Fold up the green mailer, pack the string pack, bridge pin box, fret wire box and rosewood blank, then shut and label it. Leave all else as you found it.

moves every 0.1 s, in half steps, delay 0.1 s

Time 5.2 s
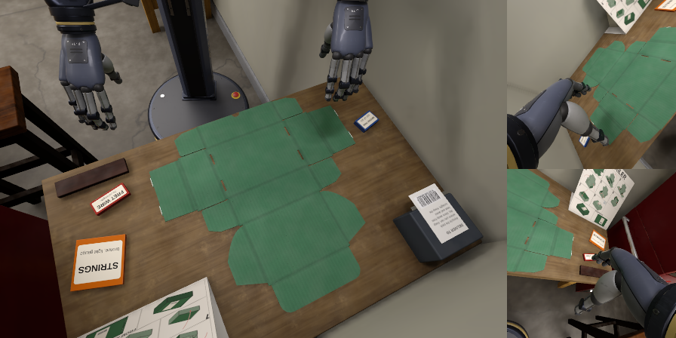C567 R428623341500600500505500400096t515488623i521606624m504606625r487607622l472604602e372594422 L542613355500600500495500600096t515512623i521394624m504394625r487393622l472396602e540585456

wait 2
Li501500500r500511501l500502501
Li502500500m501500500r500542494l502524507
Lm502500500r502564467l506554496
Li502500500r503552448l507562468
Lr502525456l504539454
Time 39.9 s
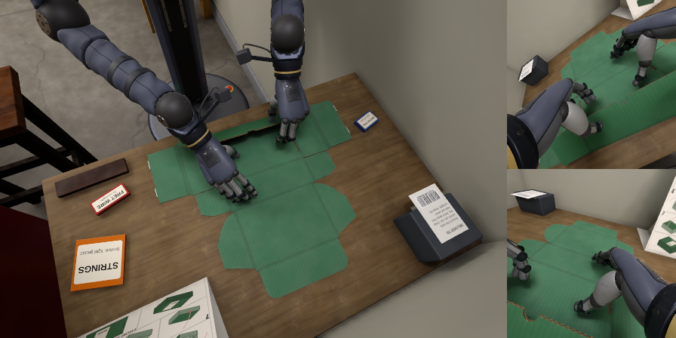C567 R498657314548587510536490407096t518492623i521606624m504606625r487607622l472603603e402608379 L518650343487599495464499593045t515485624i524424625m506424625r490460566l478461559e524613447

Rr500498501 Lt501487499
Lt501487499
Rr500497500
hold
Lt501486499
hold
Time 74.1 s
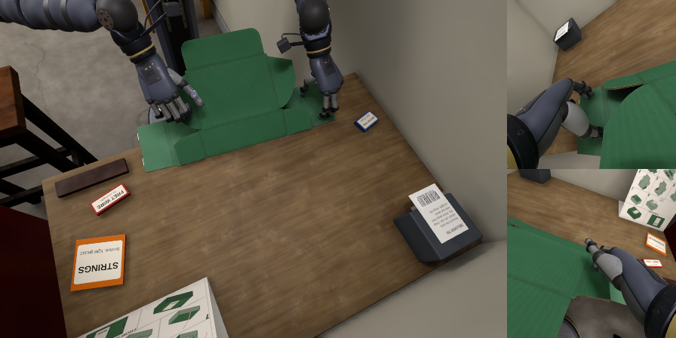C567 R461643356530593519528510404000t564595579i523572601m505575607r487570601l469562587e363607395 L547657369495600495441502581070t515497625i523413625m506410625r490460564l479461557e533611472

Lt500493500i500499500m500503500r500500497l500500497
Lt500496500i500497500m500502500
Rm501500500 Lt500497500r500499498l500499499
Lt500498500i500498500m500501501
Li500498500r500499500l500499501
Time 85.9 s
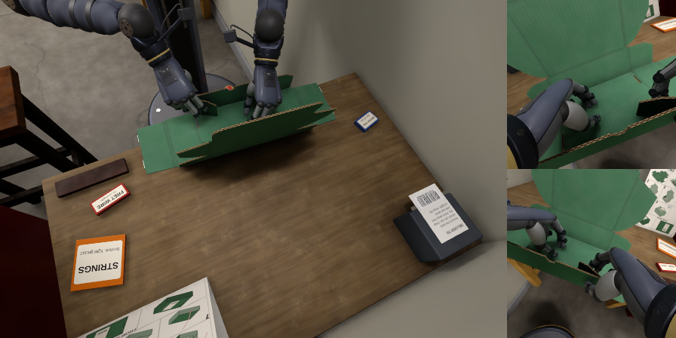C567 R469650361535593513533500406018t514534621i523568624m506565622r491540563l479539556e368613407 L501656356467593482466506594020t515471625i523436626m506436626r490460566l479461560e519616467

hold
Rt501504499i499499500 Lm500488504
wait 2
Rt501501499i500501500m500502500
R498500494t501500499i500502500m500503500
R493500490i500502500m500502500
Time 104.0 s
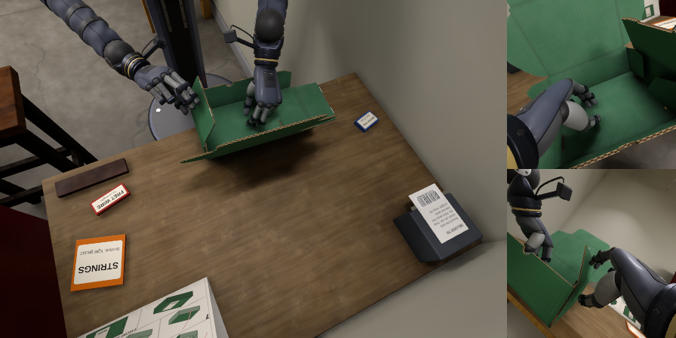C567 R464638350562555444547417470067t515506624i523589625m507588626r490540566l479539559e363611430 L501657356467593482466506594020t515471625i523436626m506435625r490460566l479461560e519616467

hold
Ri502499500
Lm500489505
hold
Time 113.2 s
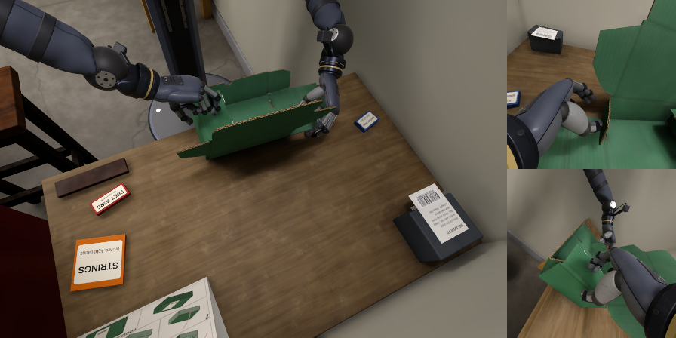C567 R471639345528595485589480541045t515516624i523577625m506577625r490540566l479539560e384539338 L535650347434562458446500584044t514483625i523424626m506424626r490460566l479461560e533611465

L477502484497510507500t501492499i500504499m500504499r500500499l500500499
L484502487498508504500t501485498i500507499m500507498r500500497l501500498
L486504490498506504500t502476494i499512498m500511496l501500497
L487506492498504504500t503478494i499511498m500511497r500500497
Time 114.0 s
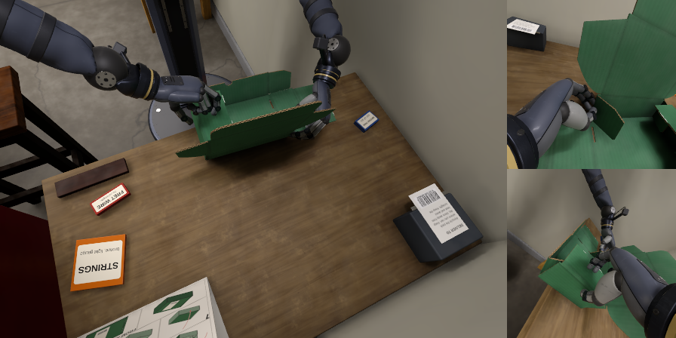C567 R471639345528595485589480541045t515516624i524576625m506577625r490540566l479539560e384539338 L528651344427558463455500589002t516455618i523436624m506441622r491460561l480461555e532612459

Ri501496500 L485506496501502502500t501500501m500502500l500500498
Lt500501501i500504499m500501500l500500499
Ri501499500 L492504498500502500500t500500499i500499500m500499501r500500501l500500501
Lt500499499m500499500
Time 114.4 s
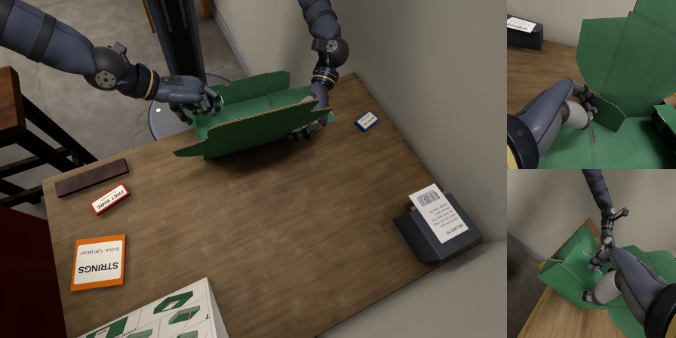C567 R471639345528595485589480541044t515516624i524574625m506577625r490540566l479539560e384539338 L527651343426557464456500590000t516455619i523437624m506442622r491460558l479461553e531612458

Ri501500501 L492504498
hold
Ri500501501
Ri500502501
hold
Ri501503501 Lm500500501
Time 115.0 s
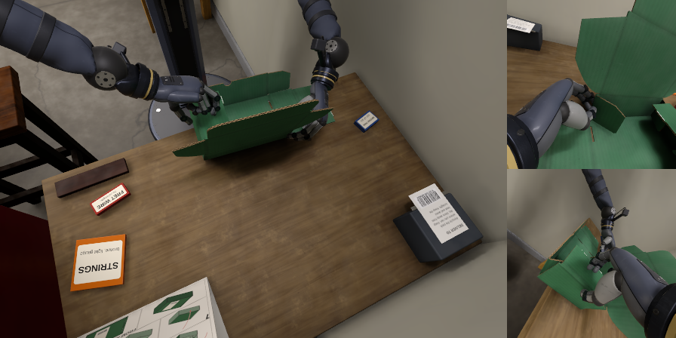C567 R471639345528595485589480542044t515516624i523574625m506577625r490540566l479539560e384539338 L527651343426557464456500590001t516454618i523435624m506441622r491460560l479461554e531612458

Li499502500
Ri501503501
Ri501504501
Lm501500501
Ri501505500 Li500502499
hold
Lt501499500m500501501
Ri501505501 Li500503500
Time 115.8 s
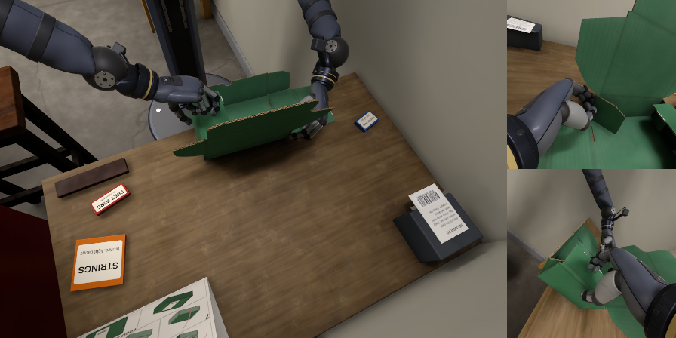C567 R471639345528595485589481542045t515516624i523576625m506577625r490540566l479539560e384539338 L527651343426557464456500590001t516454618i523436624m506441622r491460560l479461554e531612458

hold
Li500503499
Ri502505501
Ri502506501
hold
Ri501506502 Lt500498500
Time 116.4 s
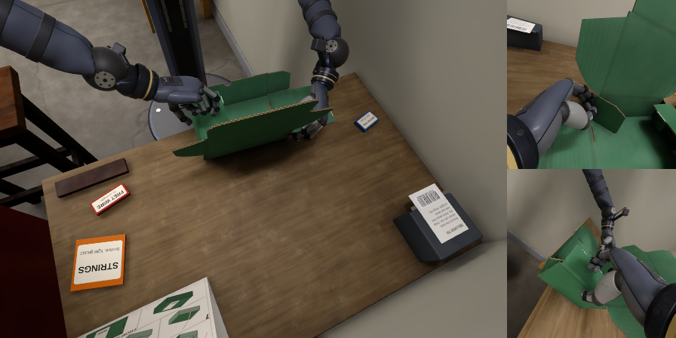C567 R471639345528595485589481542045t515516624i524576625m506577625r490540566l479539560e384539338 L527651343426557464456500590001t516455619i523436624m506442622r491460560l479461554e531612458

Lm500499500
hold
Ri502507501
Lt500499500
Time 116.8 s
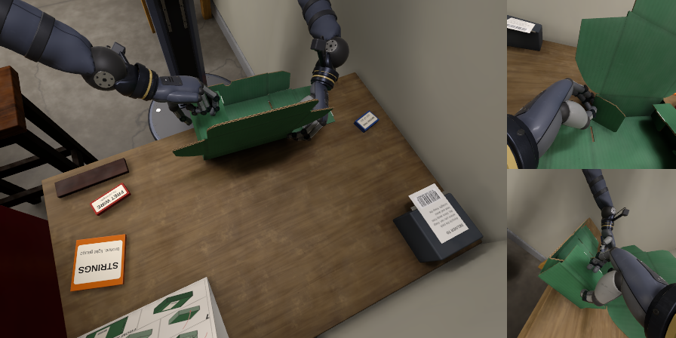C567 R471639345528595485589481542045t515516624i523576626m506577625r490540566l479539560e384539338 L527651343426557464456500590000t516454619i523436624m506441622r491460560l479461554e531612458

hold
Ri502508500 Lt500501500
hold
hold
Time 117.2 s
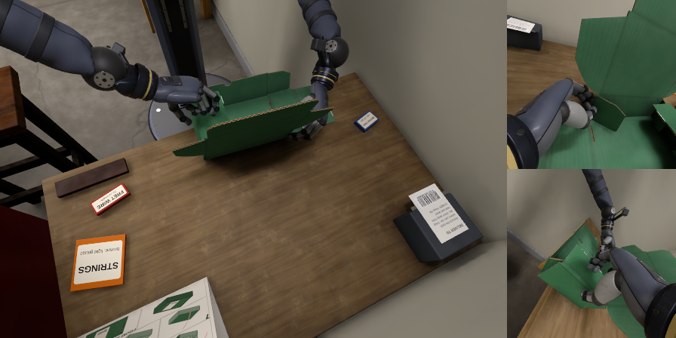C567 R471639345528595485589481541045t515516624i524576625m506577625r490540566l479539560e384539338 L527651343426557464456500590000t516454619i523436624m506441622r491460560l479461554e531612458

Ri501507501 Lt500506501i500497500m501495501
Ri501507501 L494504499t499525505i501485501m501481503r500500502l500500502
L496504498t499539505i501476501m501475503r499499504l500500503
L505502497502498499500t500539503i501482501m500478502l500500503
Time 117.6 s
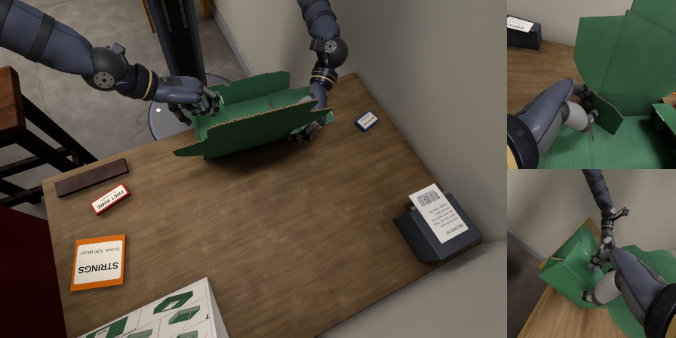C567 R470639345528595484589481541046t515516624i524577625m506577625r490540566l479539560e384539338 L526651343426557464457500590024t515467622i524428625m507430624r491460561l479461555e531612458

L509502496t501529499i500494500m499491501r499499503l500500503
L514502495500496500500t502517498m499499500r500500502
L517500496500494500500t501502500r500500502l500500502
L518500497500494500500t500490501i500501500
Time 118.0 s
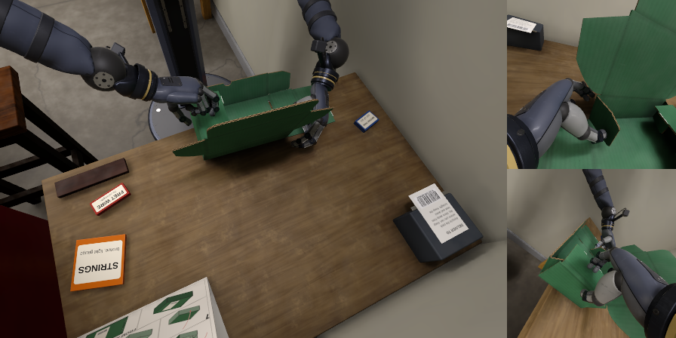C567 R470639345528595485589481541046t515516624i524578625m506577625r490540566l479539560e384539338 L528652342427558463454500589072t516503623i524416625m506416625r490460565l478461559e531612457

Ri502505501 L518500497502494499500t499486501r500500501
L519500499502492499500t499490501
L521498502502490496500
L527500515507484493500
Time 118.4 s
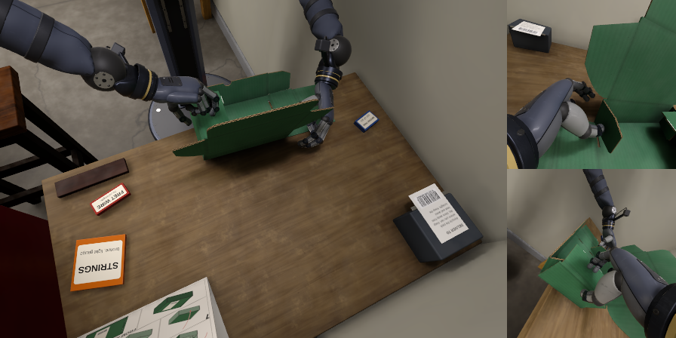C567 R470639345528595485589480541046t515516624i524577625m506577625r490540566l479539560e384539338 L531651342430558459450500586059t515491624i524417625m506417625r490460566l478461560e532612458

Ri501505501 L533496526513478486500t500499500
L531492537515476480500
L523488547516478477500t500506500i500493500m500493500
L509482555517488476500t500508500
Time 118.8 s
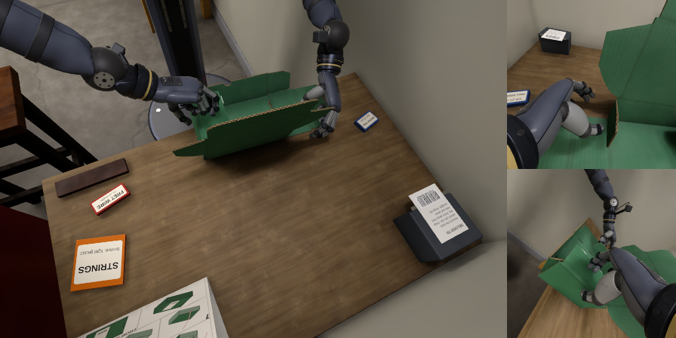C567 R471639345528595485589480541046t515516624i524577626m506577625r490540566l479539560e384539338 L538650349444570455437499577058t515490624i524417625m506417625r490460566l478461560e531612466

L494474558516498474500i500494500
L482460561518504473500t500503500
L472452561520510472500m500499500
L465450548520514472500
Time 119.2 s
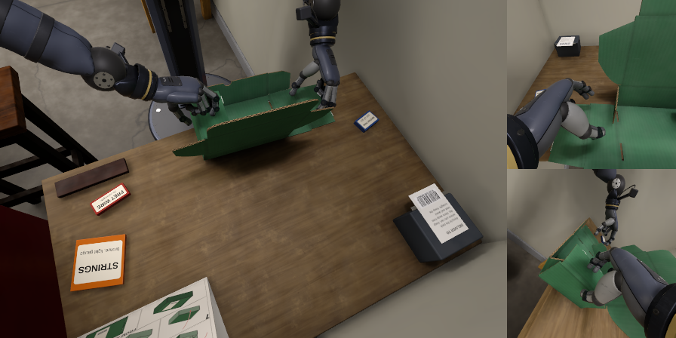C567 R470639345528595485589480541046t515516624i524577626m506577625r490540566l479539560e384539338 L537643362461585464435502576072t515497624i524410625m506410625r490460566l478461560e526613476

L458456531520516472500
Ri502505500 L448462516518520473500
L439466506513522474500
L428470501512526475500
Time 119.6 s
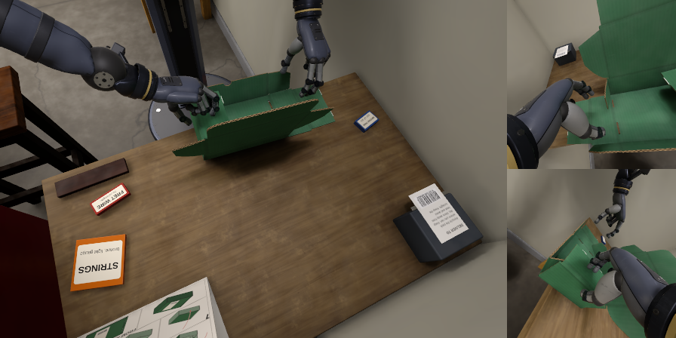C567 R471639345528595485589481541046t515516624i524577625m506577625r490540566l479539560e384539338 L527634369477595479446505584072t515497625i524410625m506409625r490460566l478461560e527612478

L428474498510526479500
Ri501504501 L460486498505516487500
L489496498
hold
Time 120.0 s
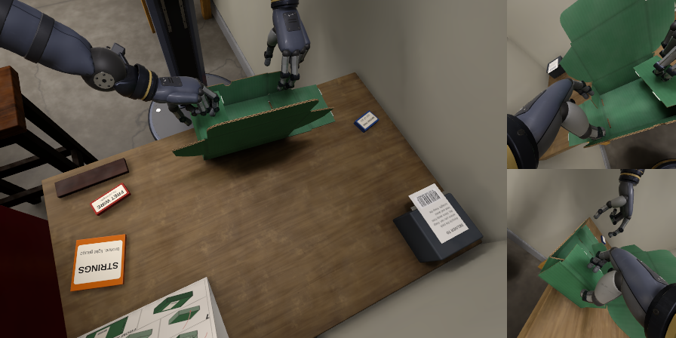C567 R470639345528595485589480541046t515516624i524578625m506577625r490540566l479539560e384539338 L516629370488598486459507591072t515497625i524410625m506409625r490460566l478461560e527613473

L502502499501500502500
Ri501504501
hold
Ri501504501
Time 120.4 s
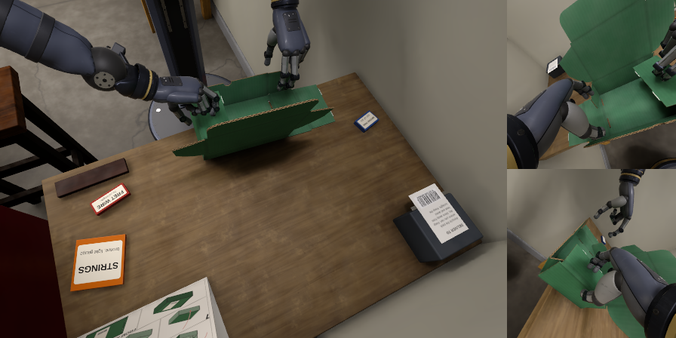C567 R471639345528595485589481541046t515516624i524577625m506577625r490540566l479539560e384539338 L516629370487598487459507591072t515497625i524410625m506409625r490460566l478461560e527613472

hold
L504502499
hold
L503502498
hold
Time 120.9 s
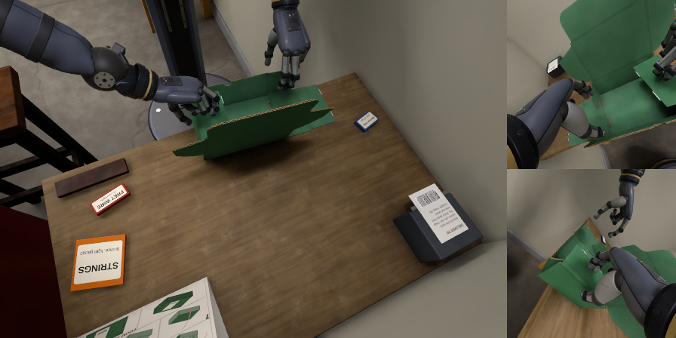C567 R471639345528595485589480541046t515516624i524577625m506577625r490540566l479539560e384539338 L516629370487598487459507591072t515497625i524410625m506409625r490460566l478461560e527613472

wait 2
Lt500502500i500496499m500499500
Lt500513498i499484495m500490498r500501506l501500502
Lt500526493i498473490m499477493r498486535l500498521
Lt500533486i497472488m498467487r495448548l496472543
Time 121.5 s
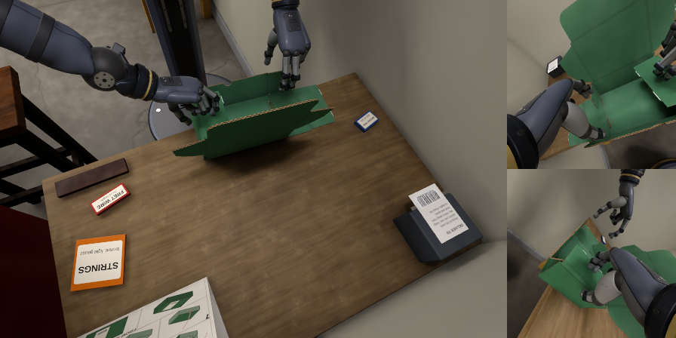C567 R471639345528595485589480541046t515516624i524577625m506577625r490540566l479539560e384539338 L516629370487598487459507591087t515504624i524400623m506404624r490461569l479461561e527613472

Lt501527484i498476486m498470485r495414531l491431534
Lt499514489i499485490r499428508l489419505
Lt500505494r502461492l491441482
Lt500502497r502484492l500479485
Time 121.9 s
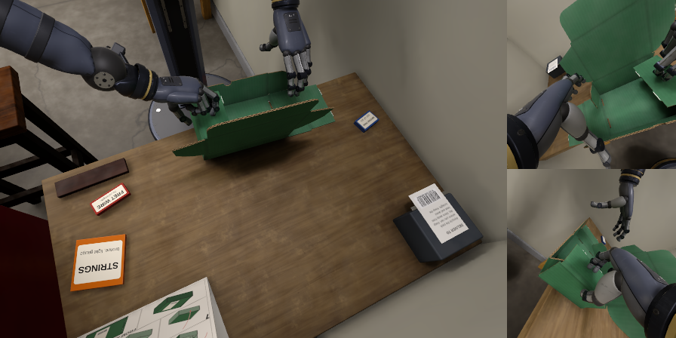C567 R471639345528595485589480541046t515516624i524577625m506577625r490540566l479539560e384539338 L516629370487598487459507591096t515535608i521371608m504371609r486380610l469389597e527613472

L502502499l502493492
Ri502503500 L501512494498498497500
L500528490496496491500i500501500r500499499
L498536487495494489500
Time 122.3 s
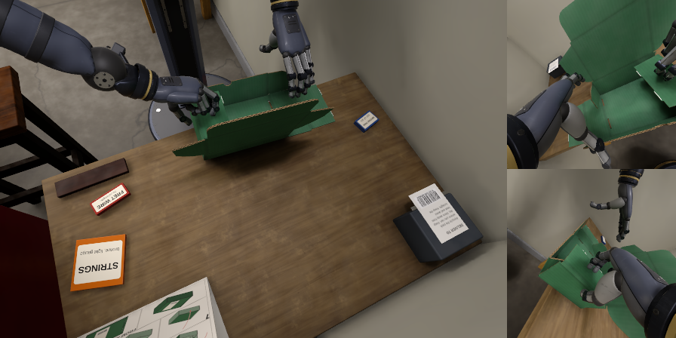C567 R471639345528595485589481541046t515516624i524577625m506577625r490540566l479539560e384539338 L517631369489598486458509590096t515536606i521370607m504370608r487369605l470376585e526613473

Ri501503501 L498534487495494489500
L499530491497496492500
L501528494498498494500
L501526494501498497500
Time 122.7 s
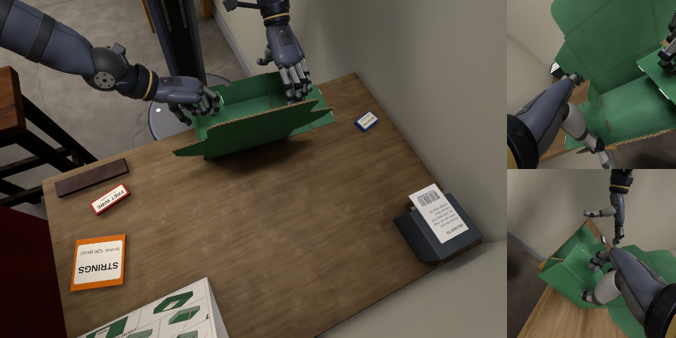C567 R471639345528595484589481541046t515516624i524577625m506577625r490540566l479539560e384539338 L516638367497598483456514588096t515536606i521371607m504370608r487370605l469375584e522615474

Ri501503501 L502524496
L502520496
L501518497503500501500
L501516497
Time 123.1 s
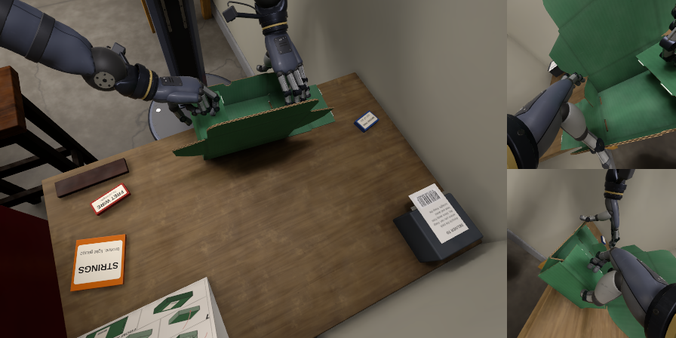C567 R471639345528595485589480541045t515516624i524577625m506577625r490540566l479539560e384539338 L516643366498599483455514588096t515536606i521371607m504370608r487370605l469375584e520615474

L503514498504500502500
L503510498
hold
hold
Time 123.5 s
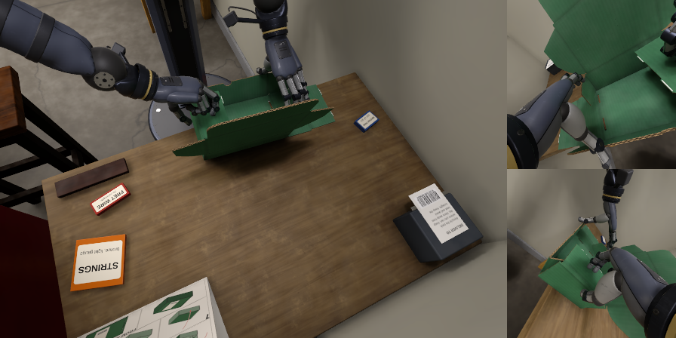C567 R471639345528595485589480541046t515516624i524577625m506577625r490540566l479539560e384539338 L517645366497599485455512589096t515537606i521371607m504370608r487370605l469375584e520615473

L502502499501500502500t500499501
L502504499502500503500
L502506499504500502500
L501506497504500502500
L501504497
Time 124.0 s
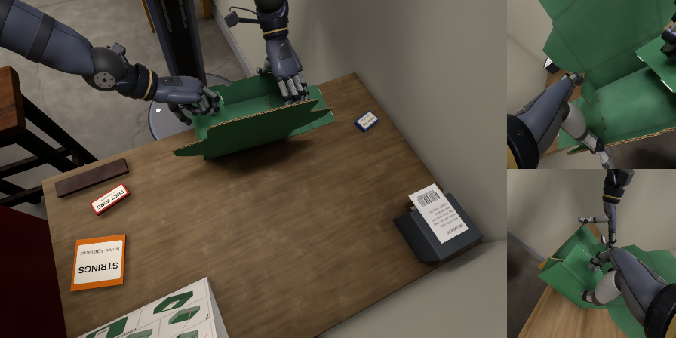C567 R471639345528595484589481541045t515516624i524577625m506577625r490540566l479539560e384539338 L517645366495599487455510589096t515536606i521371607m504369608r487370605l469375584e521615473

Lm500501501
hold
hold
L499502498497498509500
L497502499493496517500t499499501
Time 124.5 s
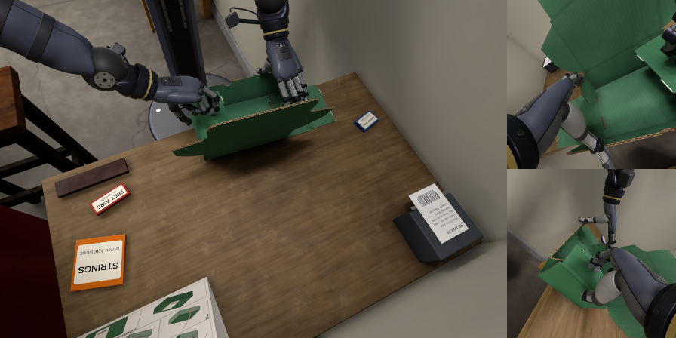C567 R471639345528595484589481541045t515516624i524577625m506577625r490540566l479539560e384539338 L516646366495599488455508589096t515536606i521371607m504370609r487370605l469375584e521615472

L497502499492494520500
L497500499492494520500i500499500m500500499
L496500498490494521500
L496500498490494521500t501500499
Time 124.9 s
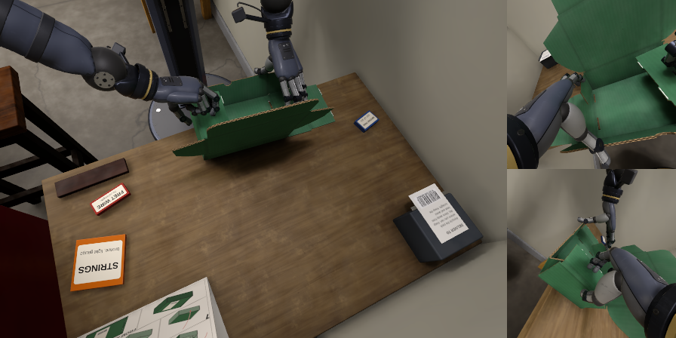C567 R471639345528595485589480541045t515516624i524577625m506577625r490540566l479539560e384539338 L515646366481597482451506587096t514536607i521371607m504370609r487370605l469375584e520615475

Lt501501499
hold
L502502499
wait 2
L502502499501500502500
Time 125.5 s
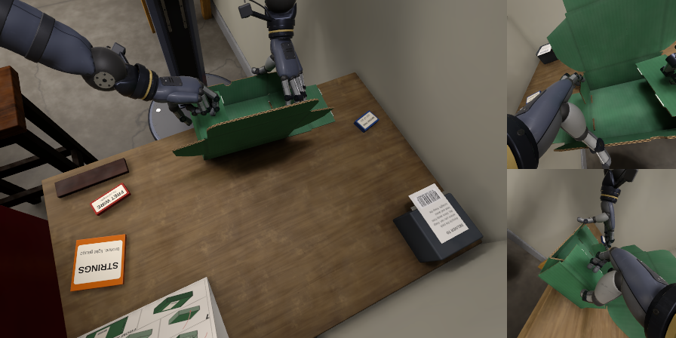C567 R471639345528595485589480541046t515516624i524577625m506577625r490540566l479539560e384539338 L514645366473594477448505585096t515536606i521370607m504370608r487370605l469375584e519615477

L502504499
L502506496503500501500
L502506496503500501500
L501504497502500503500
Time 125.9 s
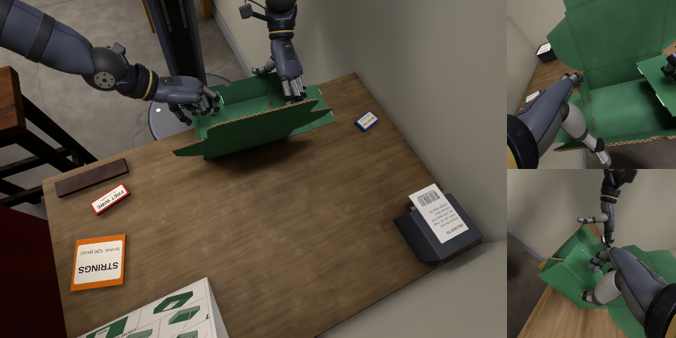C567 R471639345528595484589481541046t515516624i524577625m506577625r490540566l479539560e384539338 L514646366473594478448504585096t515536606i522370607m504370608r487370605l469375584e520615477

L502504499
L502506499503500501500m501500501
L502506499503500501500
Li499501500
